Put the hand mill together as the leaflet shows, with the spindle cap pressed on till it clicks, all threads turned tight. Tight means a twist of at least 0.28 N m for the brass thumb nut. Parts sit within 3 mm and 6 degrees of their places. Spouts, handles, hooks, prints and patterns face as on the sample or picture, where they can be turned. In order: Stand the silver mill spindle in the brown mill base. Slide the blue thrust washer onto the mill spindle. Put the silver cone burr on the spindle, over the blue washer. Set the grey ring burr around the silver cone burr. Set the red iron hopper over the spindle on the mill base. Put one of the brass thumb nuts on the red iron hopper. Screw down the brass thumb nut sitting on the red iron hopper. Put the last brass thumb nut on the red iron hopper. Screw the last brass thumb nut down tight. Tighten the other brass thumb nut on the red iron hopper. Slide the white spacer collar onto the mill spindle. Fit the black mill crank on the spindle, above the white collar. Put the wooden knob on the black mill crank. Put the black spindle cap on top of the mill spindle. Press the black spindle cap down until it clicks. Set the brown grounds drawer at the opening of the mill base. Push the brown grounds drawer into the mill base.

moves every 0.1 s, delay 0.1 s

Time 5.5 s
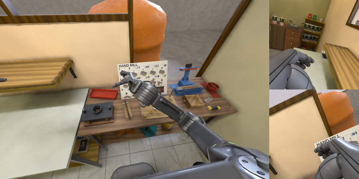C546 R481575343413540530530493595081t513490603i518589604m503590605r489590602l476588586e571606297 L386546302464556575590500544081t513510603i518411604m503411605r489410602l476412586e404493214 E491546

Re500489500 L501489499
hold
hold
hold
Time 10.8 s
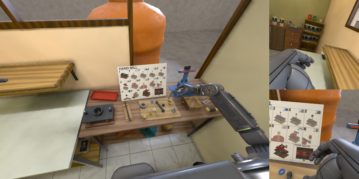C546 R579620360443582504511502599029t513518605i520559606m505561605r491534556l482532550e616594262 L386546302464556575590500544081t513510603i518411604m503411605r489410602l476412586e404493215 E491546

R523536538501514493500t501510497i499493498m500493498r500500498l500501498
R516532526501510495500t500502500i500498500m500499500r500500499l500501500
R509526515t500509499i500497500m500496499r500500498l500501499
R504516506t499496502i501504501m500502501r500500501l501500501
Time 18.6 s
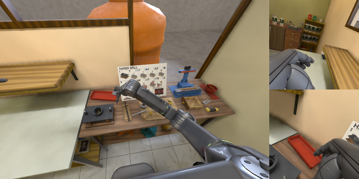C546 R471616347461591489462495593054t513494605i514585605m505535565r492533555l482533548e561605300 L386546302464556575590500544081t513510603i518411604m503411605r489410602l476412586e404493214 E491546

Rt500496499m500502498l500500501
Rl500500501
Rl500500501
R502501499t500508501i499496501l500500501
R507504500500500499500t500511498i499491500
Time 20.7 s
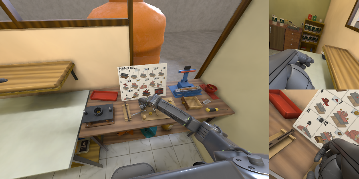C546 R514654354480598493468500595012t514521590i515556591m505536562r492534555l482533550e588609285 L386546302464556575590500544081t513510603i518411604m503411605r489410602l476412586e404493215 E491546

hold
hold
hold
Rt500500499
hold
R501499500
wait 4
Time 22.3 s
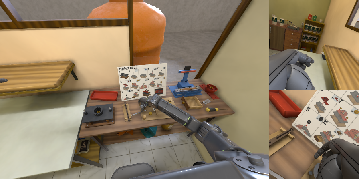C546 R515654354480598493468500595041t515504604i512578605m505537562r492534556l482533550e588609285 L386546302464556575590500544081t513510603i518411604m503411605r489410602l476412586e404493215 E491546

hold
hold
R501499498501500499500t500501500i500495501
R502499497501499498500t500506501i500488501
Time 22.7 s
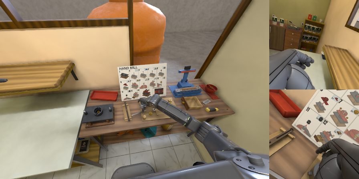C546 R515654354480598493468500595061t513490603i513590604m505537562r492534556l482533550e588609285 L386546302464556575590500544081t513510603i518411604m503411605r489410602l476412586e404493215 E491546

R504498495502498497500t500512501i500489501e505496501
R506497492503498495500t500515501i500488500
R509496490504497493500t500513500i500487500
R511496487505496491500t500512500i500487500
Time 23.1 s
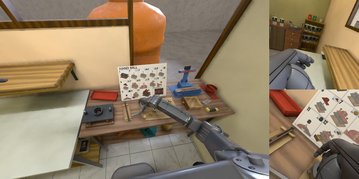C546 R516654353484599495466499594040t513503605i513574605m505537562r492534556l482533550e590608285 L386546302464556575590500544081t513510603i518411604m503411605r489410602l476412586e404493215 E491546

R512495486506495490500t500513500i500487500
R513495485506495490500t500512500i500488500
R512496486506495490500t500509500i500493500
R510497488505496492500t500508500i500496500
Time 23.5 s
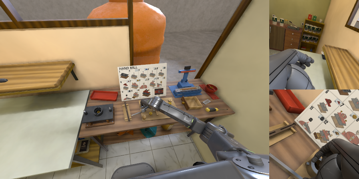C546 R520653349494600501462497592018t513517605i513558605m505537562r492534556l482533550e593607283 L386546302464556575590500544081t513510603i518411604m503411605r489410602l476412586e404493215 E491546

R507498491503497494500t500503499i500495499
R505498494502498496500t501517495i502480494m500500498r500500498l501500499
Rt500502500i500499500m499500500r499500500l500500501
Rt501513497i502491497m500500499r500500499l500500499
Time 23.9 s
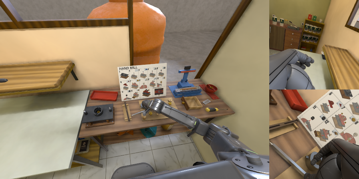C546 R522652347501600504458496591000t513528602i514546603m505537562r492534555l482533549e595606282 L386546302464556575590500544081t513510603i518411604m503411605r489410602l476412586e404493215 E491546

Rt499494502i498510503m500500501r500500501l500500501
Ri499507502
hold
hold
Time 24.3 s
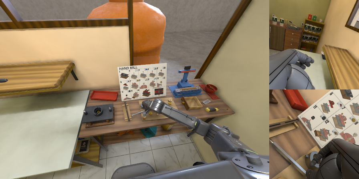C546 R523652347501600505458496591004t513527604i513552605m505537562r492534555l482533550e595606282 L386546302464556575590500544081t513510603i518411604m503411605r489410602l476412586e404493215 E491546

R499502499t500497500i499503500
R498507499501500500500
R495514500
R494519500502500500500
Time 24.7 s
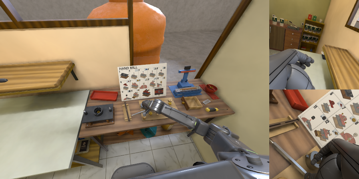C546 R522653347501600505458496591011t512523604i513556605m505537562r492534556l482533550e595606282 L386546302464556575590500544081t513510603i518411604m503411605r489410602l476412586e404493215 E491546

R495519500
R497516499
R499510499
hold
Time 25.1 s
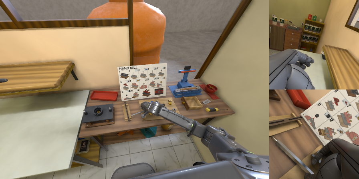C546 R521659347501600506458495591012t512522604i512556605m505537562r492534556l482533550e592609281 L386546302464556575590500544081t513510603i518411604m503411605r489410602l476412586e404493215 E491546

hold
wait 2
R500500500
R500502500
R500503500
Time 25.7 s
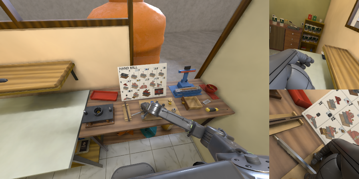C546 R521660347501600506458495591012t512522604i512556605m505537562r492534556l482533550e592609280 L386546302464556575590500544081t513510603i518411604m503411605r489410602l476412586e404493215 E491546

R500504499
R500504499
hold
hold
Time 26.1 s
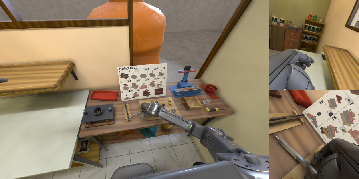C546 R520661347502600506458495591012t512522604i512556605m505537562r492534556l482533550e591610280 L386546302464556575590500544081t513510603i518411604m503411605r489410602l476412586e404493215 E491546

hold
hold
Rt500504500i500495500
hold
hold
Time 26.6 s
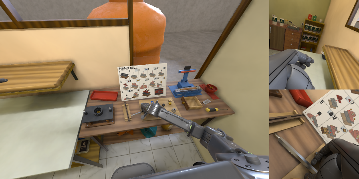C546 R520662347501600506458495591009t512524604i513554605m505537562r492534556l482533550e591610280 L386546302464556575590500544081t513510603i518411604m503411605r489410602l476412586e404493215 E491546

Rt500503500i500495500
Rt500503500i500495500
Ri501495500
Ri500498500
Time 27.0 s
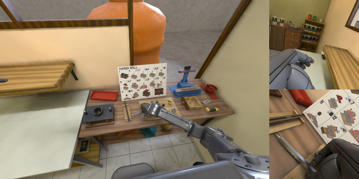C546 R520662347501600506458495591003t512527604i513549606m505537562r492534556l482533550e591610280 L386546302464556575590500544081t513510603i518411604m503411605r489410602l476412586e404493215 E491546

Rt501503499i501495498m500500499r500500499l500500499
Rt501507498i501492497m500500497r500500497l500500498
hold
Rt500508498i501493498m500500497l501500498
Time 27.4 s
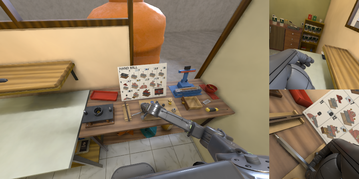C546 R520662347501600506458495591002t513527604i513548605m505537561r492534554l482533549e591610280 L386546302464556575590500544081t513510603i518411604m503411605r489410602l476412586e404493215 E491546

Rm500500497r500500498l501500498
Rr500500498
Rt501507498m500500497r500500498l500500498
hold
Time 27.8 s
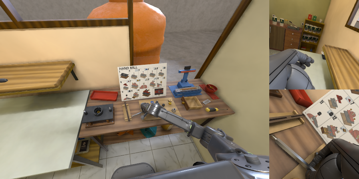C546 R520661347501600506458495591002t512528604i513548606m505537557r492534551l483533547e591610280 L386546302464556575590500544081t513510603i518411604m503411605r489410602l476412586e404493215 E491546

Rm500500498r500500498l500500498
hold
R501498499
R500494499
R499487498m500500499r499501499l500501499
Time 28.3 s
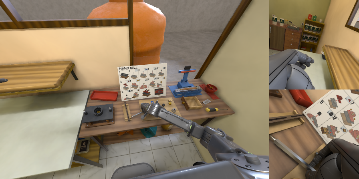C546 R520661347501600506458495591002t512528604i513548606m505537555r492534549l482533545e592610280 L386546302464556575590500544081t513510603i518411604m503411605r489410602l476412586e404493215 E491546

R497479498
R495472497
R492469496
R489468494i501494498r500501500l500501500
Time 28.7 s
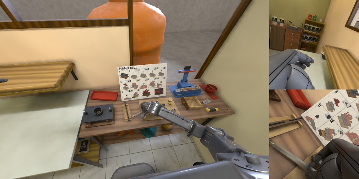C546 R520657347501600507458495591000t513530604i514545605m505537555r491534548l482534544e592609281 L386546302464556575590500544081t513510603i518411604m503411605r489410602l476412586e404493215 E491546

R485470492
R482473491t499497502i499502502m500500508r500499507l500499506e492498511
R485480493t499500501i500500501
R491489495t500501501
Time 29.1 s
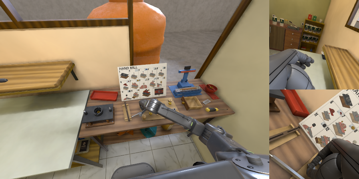C546 R516647345501600506458495591000t513532603i514543605m505537556r491535550l482534545e591608283 L386546302464556575590500544081t513510603i518411604m503411605r489410602l476412586e404493215 E491546

Rt500504500m500500502
Rt500504500i500499500
Rt500504500
Rt500503499i500497499
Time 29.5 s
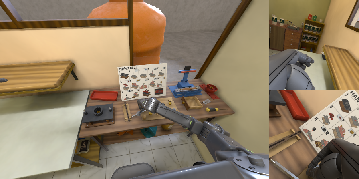C546 R513644344501600506458495591000t513533604i514544605m505537562r491534555l482533550e590608285 L386546302464556575590500544081t513510603i518411604m503411605r489410602l476412586e404493215 E491546

R502500500501502500500t501508498i502491497m500500498r500500498l501500499
R503502501503504501500t501505498i501494498m500500497l501500498
R505504502506508502500r500500497
R506506503509512502500m500500497l500500498
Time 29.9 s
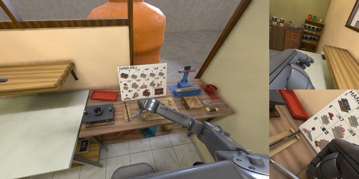C546 R514645344501600507459494591000t513534605i515543605m505537561r491534554l482533549e590608284 L386546302464556575590500544081t513510603i518411604m503411605r489410602l476412586e404493215 E491546

R508508503511516503500r500501498
R509509504513519503500l500500499
R510511504514521504500m500500499r500501499
R510511505515521504500
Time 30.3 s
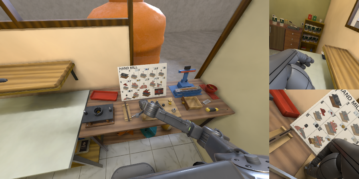C546 R516647346500598519476482595000t513534604i514543605m505537558r491534552l482533547e588613278 L386546302464556575590500544081t513510603i518411604m503411605r489410602l476412586e404493215 E491546

R511511505515521504500t500504498
R510512505515521504500i501496498
R509515505513519503500
R507518505511515503500i501496499
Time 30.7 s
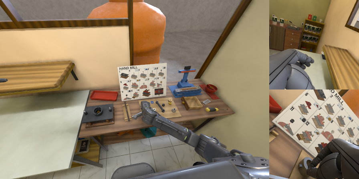C546 R519650348502595532496468595000t512533604i514542605m505537557r491535551l482533547e585617273 L386546302464556575590500544081t513510603i518411604m503411605r489410602l476412586e404493215 E491546

R505519505507510501500e488507494
R503517506504505501500
R503511509
R502505511
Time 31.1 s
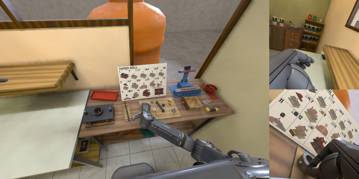C546 R521656350504592540509460591000t512534604i515542605m505537557r491535551l482533547e581620270 L386546302464556575590500544081t513510603i518411604m503411605r489410602l476412586e404493215 E491546

R502501512
R502498511t501504499i501497499
R502493505498498500500
R502489499496495500500
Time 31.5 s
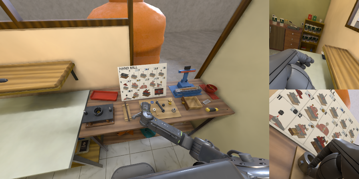C546 R521657354504591540510459591000t512533604i515541605m505537557r491535551l482533547e580620272 L386546302464556575590500544081t513510603i518411604m503411605r489410602l476412586e404493215 E491546

R502488494492490500500i500498499
R502489492489486501500
R503492491486483501500
R503494491485481501500t500504499i500499500
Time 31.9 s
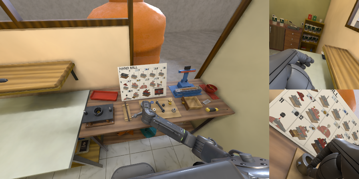C546 R521654353501594535502465594000t512532604i515541605m505537557r491535551l482533547e584618273 L386546302464556575590500544081t513510603i518411604m503411605r489410602l476412586e404493215 E491546

R503494491484480501500m500500501
R503494491484480501500
R503494492484480501500t500505498i500498499
R502495492485481501500
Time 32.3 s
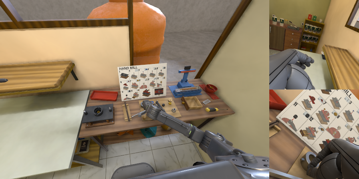C546 R522653350495598518483481597000t512533604i515542605m505537558r491535551l482533547e591612277 L386546302464556575590500544081t513510603i518411604m503411605r489410602l476412586e404493215 E491546

R502495493486483501500m500500499
R502496494488486501500t501504498
R501497495491489501500i500499499
R501498496494493501500
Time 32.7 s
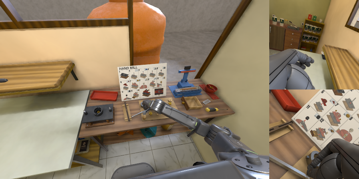C546 R522652347493600502465495594000t512532604i515541605m505537557r491535551l482533547e596605282 L386546302464556575590500544081t513510603i518411604m503411605r489410602l476412586e404493215 E491546

Re504493506
Ri501500500
Rt501504499
hold
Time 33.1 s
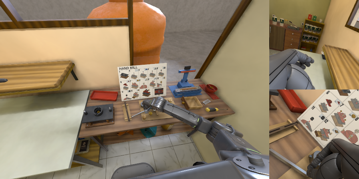C546 R522651347492600497460500591000t512532604i515540605m505537557r491535551l482533547e597603283 L386546302464556575590500544081t513510603i518411604m503411605r489410602l476412586e404493215 E491546

hold
Rt500504499i500501500
Rt500497501i499510503
Rt500480503i499527504m500500502r500500501
Rt499467501i499539501m500500504r500500502l500500501
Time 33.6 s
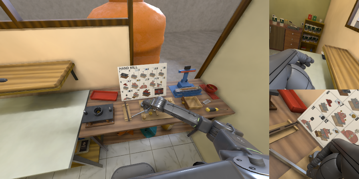C546 R522651346492600496460500591000t512531604i516544606m505537557r491535551l482533547e597603284 L386546302464556575590500544081t513510603i518411604m503411605r489410602l476412586e404493215 E491546

Rt500463499i498537498m500500505
Rt501474497i498528495r500500502l500500502
Rt501484497r500500502
Ri499507497
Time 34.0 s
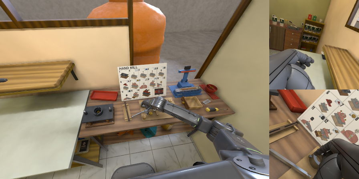C546 R522651347492600496460500591056t512493604i514586605m505537562r492534554l482533548e597603284 L386546302464556575590500544081t513510603i518411604m503411605r489410602l476412586e404493215 E491546

Rt500497499i500502499l500500501
Rr500499501
hold
Rt500501500i500499500l501500501
Ri499499501
hold
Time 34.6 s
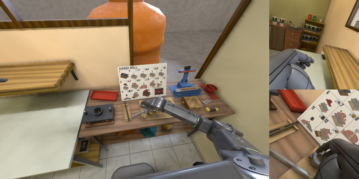C546 R522651346492600496460500591063t512488603i513590603m505537562r492534555l482533550e597603284 L386546302464556575590500544081t513510603i518411604m503411605r489410602l476412586e404493215 E491546

R501500499t500507502i499490499
R503503499t500510501i500482491
R504505500t500512495i500484488
R505506500t501510494i501489489
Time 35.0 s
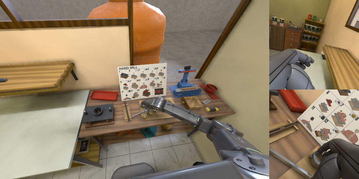C546 R522651346492600496460500591052t512493604i512578602m505537562r492533555l482533550e598603284 L386546302464556575590500544081t513510603i518411604m503411605r489410602l476412586e404493215 E491546

R505505500t501506494i501490495
Ri501489499
Rt500492497i500495500
Rt499503500i501491497m500500499r500500499l500500499
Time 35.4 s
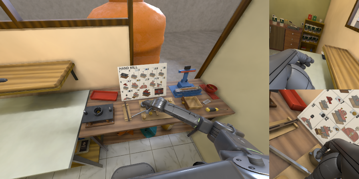C546 R524653347492600496460500591031t513506602i514561592m505537562r492533555l482533550e598603283 L386546302464556575590500544081t513510603i518411604m503411605r489410602l476412586e404493215 E491546

R500500499t499497500i500498500m499500500r500501500l500499500
Rt500504492i500498500m499500500
Rt501507487i500500501m500500501
Rt501509490
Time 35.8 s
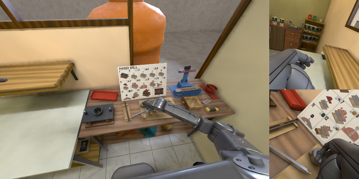C546 R524653347492600496460500591030t513505601i514558591m505537562r492534555l482533550e598603283 L386546302464556575590500544081t513510603i518411604m503411605r489410602l476412586e404493215 E491546

Rt500508494
Rt500505498r500499500
Rt500504499
Rt501504500
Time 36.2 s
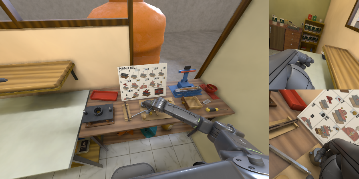C546 R524653347492600496460500591019t513515590i514557591m505537563r492534556l482532550e598603283 L386546302464556575590500544081t513510603i518411604m503411605r489410602l476412586e404493215 E491546

Rt501504500
Rt500504499i500495498m500500499l500501500
Rt501513496i502487494m500500497r500500498l500501498
Rt500501500i500500501m500500499r500501500l500501500
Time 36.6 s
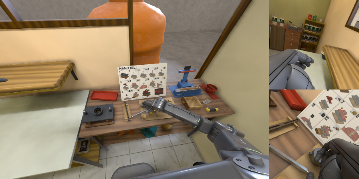C546 R524653347492600496460500591014t514520590i514556591m505537563r492533556l482532550e598603283 L386546302464556575590500544081t513510603i518411604m503411605r489410602l476412586e404493215 E491546

Ri499505502m500500501
Rr500500501l500500501
Rt500498501
hold
